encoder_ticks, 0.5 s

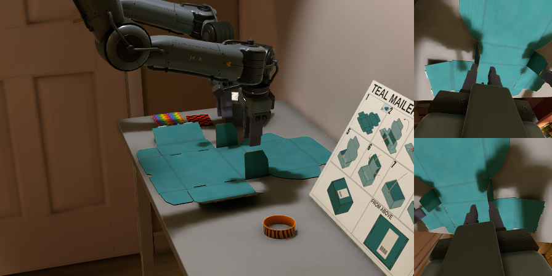R joints 17 -2 -5 63 -47 -75 51, 490 -105 106, 0 20 -98, 1 -98 -20, 28. L joints 24 5 -18 58 -60 -64 73, 490 100 105, 0 -19 -98, 1 -98 19, 28. Torso joints 729. Base. Camera -63 -1580 706, 27 90 -36, 95 -30 -4
2246,2028,1992,2763,1514,1200,2626,28,2317,2106,1840,2705,1368,1323,2881,28,729,0,0,2048

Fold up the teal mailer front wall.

2219,2044,1952,2811,1455,1188,2578,50,2306,2131,1786,2743,1366,1371,2798,0,729,0,0,2048
